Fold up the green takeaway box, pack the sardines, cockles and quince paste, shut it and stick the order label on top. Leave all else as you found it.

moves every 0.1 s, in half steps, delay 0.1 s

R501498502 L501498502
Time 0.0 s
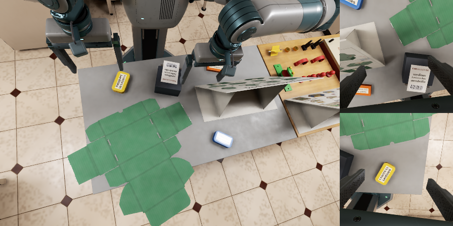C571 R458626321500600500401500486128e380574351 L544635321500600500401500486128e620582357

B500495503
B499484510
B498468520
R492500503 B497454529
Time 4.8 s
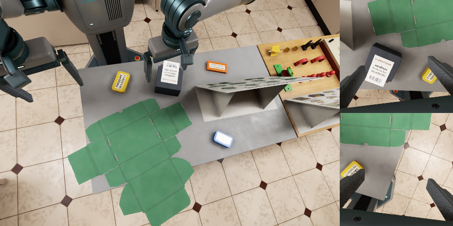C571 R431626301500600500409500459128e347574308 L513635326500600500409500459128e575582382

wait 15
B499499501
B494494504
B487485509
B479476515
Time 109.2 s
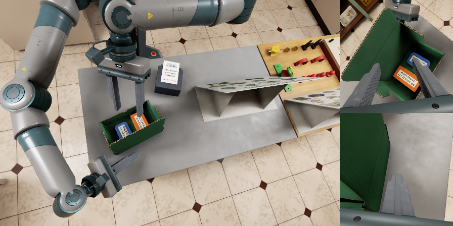C571 R487681258560563549547523414000e405637299 L483629286503583444410526535066e557585359

L491408430476566477503
L494416430476568477500
L497426428475568476500
L504436424473566477500
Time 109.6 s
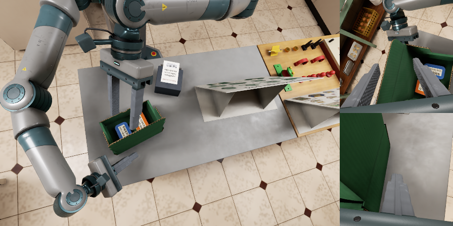C571 R487681258560563549547523414000e405637299 L481616276491577436431541559069e559582361

L513448416474562478500
L529472404480548484500
L544494397486532490500e491542478
L539506419
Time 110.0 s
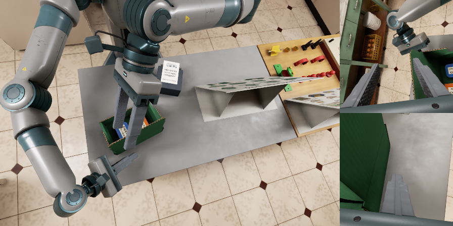C571 R487681258560563549547523414000e405637299 L483609262479571433457555572069e561585360

L526506451
hold
hold
hold
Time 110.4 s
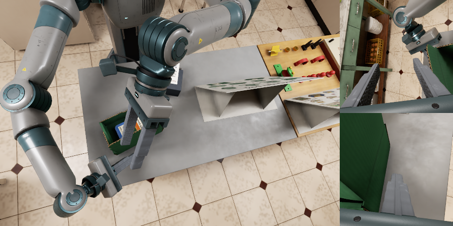C571 R487681258560563549547523414000e405637299 L487610254476570432461557572069e560589358

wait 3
R500498504
hold
hold
R500498504
hold
hold
R500496504
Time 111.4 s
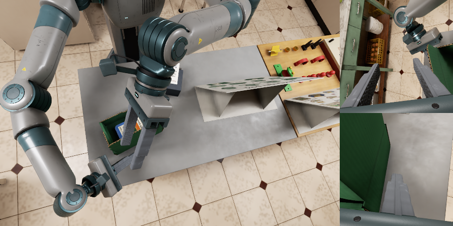C571 R487682258560563549547523414000e405637299 L487610254477569432461557572069e560589358

hold
R498496508 L502516503
R494496516 L502546503500498500500
R489498521 L489564528
R488498526 L463558573
R487496527500498500500 L437548618e530496510
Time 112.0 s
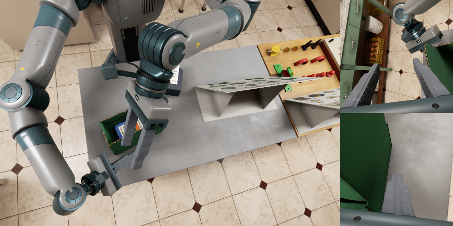C571 R486681259560563549547523414000e402637300 L487615254477569432460557572069e561591358

R486494530 L421550652e524486511
R488494526 L415568658502500499507
L420594650503500501500
L431620631507500503514
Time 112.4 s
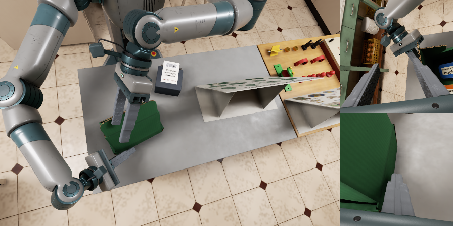C571 R484681263560563550547523415000e397638301 L477623273477569431460558571073e566590360

L441640613509502504500
L456658587513502506517e496578474
R500498504 L469672560518502510500e499600472
L485668533521500511516e507604477
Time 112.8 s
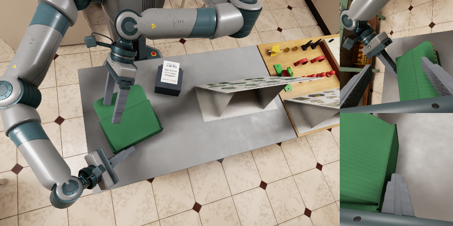C571 R484681264560563550547523415000e396638302 L467642290476571433459555573104e565597357

L498652511521500511500
L507626493520500509507
L515602479520500509500
L520576471516500506500
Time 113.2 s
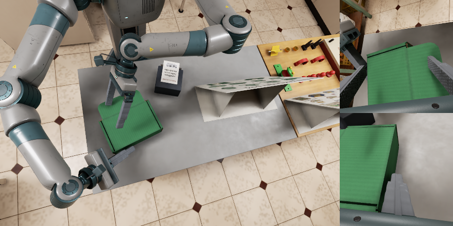C571 R484681264560563550547523415000e396638302 L465666293472576441456545578127e567612354

L521556470
L518534477
L514524484499500498500
L504520500
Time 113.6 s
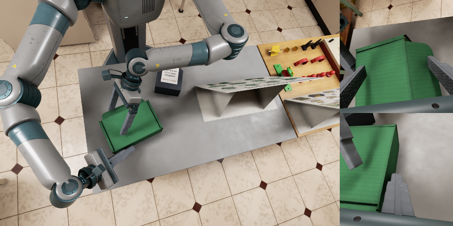C571 R484681264560563550547523415000e396638302 L467674290468579447455536582127e569619354

L494518520493500493500
L482516540
L473510555
L470500554
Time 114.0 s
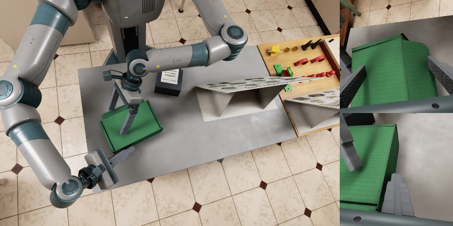C571 R484681264560563550547523415000e396638302 L466676292468579448454536582127e569620354

L477496543499500498500
hold
hold
hold
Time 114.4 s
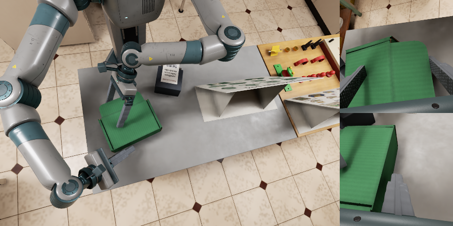C571 R484681264560563550547523415000e396638302 L463677298469578446455538581127e566620353

L499498506
hold
hold
hold
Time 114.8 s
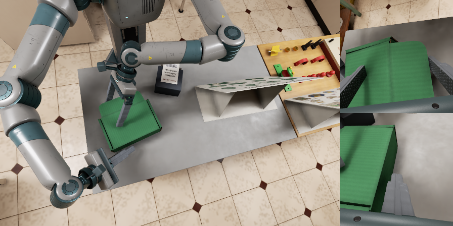C571 R484681264560563550547523415000e396638302 L463676299469578446455538581127e566620353

R494498506500504500500 L503494505509506504500
R489498512500508500500 L507490503514510508500
R485498514500510500500 L514484491515510509500e524498508
R485498514500508500500 L520482476513508509500
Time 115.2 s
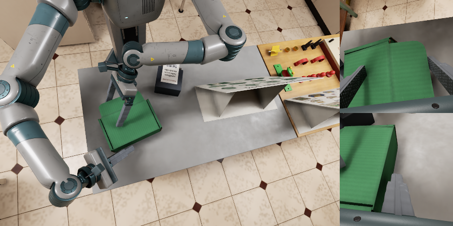C571 R483681265561563549545523414000e394638302 L463676299466580450457534584127e567620353

L524476459514504508500
R495498508500502500500 L530468446518502510500
L537462434525498513500
R497498514 L540466428531496516500
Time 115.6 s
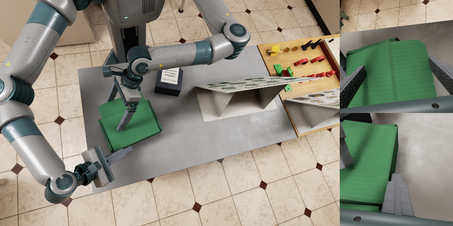C571 R482681264563563546542521412000e390638304 L465671295461582458459525588128e570618354

L546484419533494515500
L544502416528496515500
L540504418515498509500
L541508422501498502500
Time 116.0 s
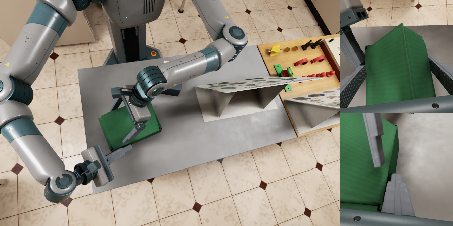C571 R481681265563563546543522412000e389638304 L471669283456585471457508590127e569621354

L536506430485498495500
L530500446476498489500e498490501
L510484489476498489500
L488468534480498491500
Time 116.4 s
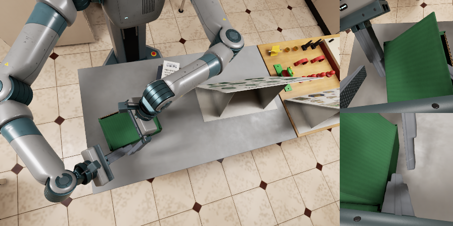C571 R481681266563563546543522412000e389638304 L476670273457584467457514589127e567623353

L468458570484500494500
L456450592487500494500
L450442605485500491500
L448430609482500490481
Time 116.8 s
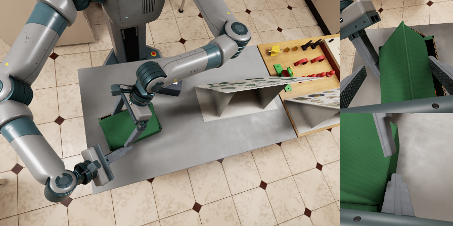C571 R481681266563563546543522412000e389638304 L472664282461582459457523587127e570617354

L458414591482500490500e490420511
L471408566484500494500e489422512
L484426538
L492454521
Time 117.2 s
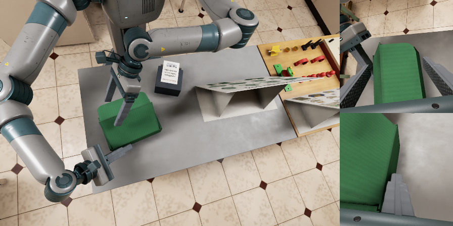C571 R481681266563563547543522413000e389638304 L466652294465580451458533584108e569605356

L498480511499502498500
hold
hold
L499496503500500500500
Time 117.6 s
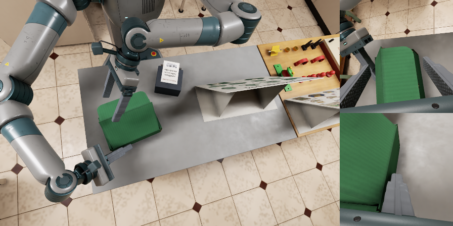C571 R481681266562563547543523413000e389638304 L465648296465580451459534584108e569601357

L502494499
L513486483500504500500
L522482467500508500492
L523510469501508502500
L516544480504504502485
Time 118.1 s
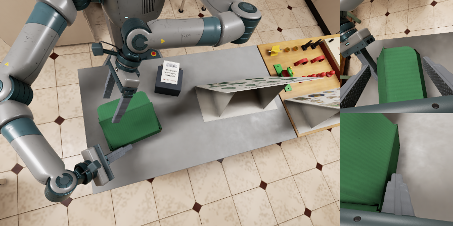C571 R481681266562563547543522413000e389638304 L466647294465580451460534585106e569601357

L509568492507502503500
L506572494509500504488
L506558491511500507500
L506544491514500508486
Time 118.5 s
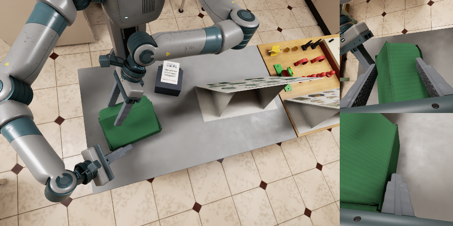C571 R481681266562563547543522413000e389638304 L468654291463581455462531587080e571607356

L506526494517500508500
L505514497520500509483
L502516499519500507500
L501528502516500506509e494528494
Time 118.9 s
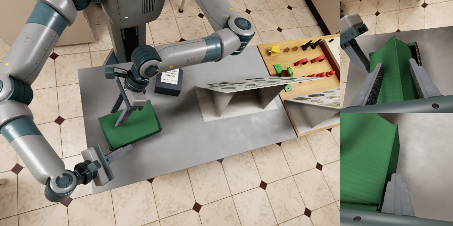C571 R481681266563563547543522413000e389638304 L469660289459583461460522589049e571613355

L503536501507500503500e498522497
L500538504501500502509
L497530514504500502500
L490524525513500506518
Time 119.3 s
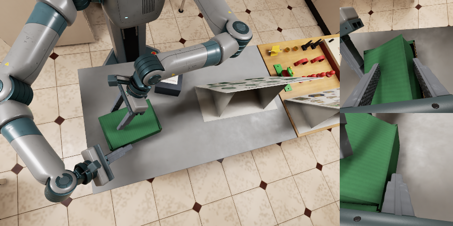C571 R481681266563563547543522413000e389638304 L469665289457584467460516590067e571616355

L489524531520500509500
L488524526521500508505
L491526520519500507500
L496526512516500506500
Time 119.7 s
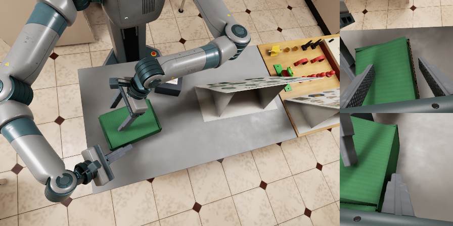C571 R481681266562563547543522413000e389638304 L467668292454584472460508591090e571620355

L498518508
hold
hold
hold
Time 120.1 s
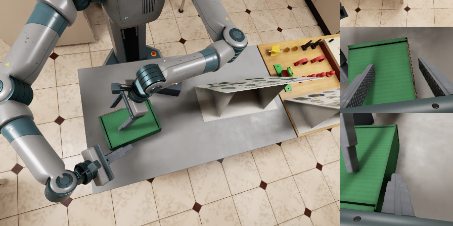C571 R481681266562563547543523413000e389638304 L467672293452585478459501591090e571623354

hold
R504462491498500501500e516478495 L517466515508496505500
R501428478495502503500e521458489 L535438530515490509496
R480402475481504512500e494432499 L569432556525482517500
